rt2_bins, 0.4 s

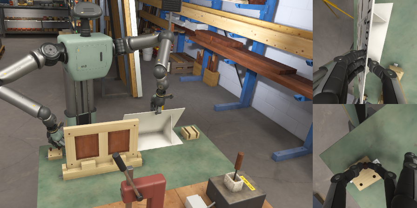R 227 -284 51, -19 19 -96, 73 69 -1, 7, tips 0 -12 144, 23 95 136, 0 12 146, -23 96 135. L 465 280 259, -30 9 -95, 91 -27 -31, 0, tips 0 10 145, 23 -8 147, 0 -8 146, -23 -8 146. Base. Camera 1597 -648 1033, -70 57 -44, 60 79 7

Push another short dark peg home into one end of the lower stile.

0 128 129 143 128 128 128 255 128 118 135 128 123 131 128 141 139 128 123 131 124 128 128 127 127 121 255 128 120 122 128 133 125 128 132 126 128 132 126 128 128 128
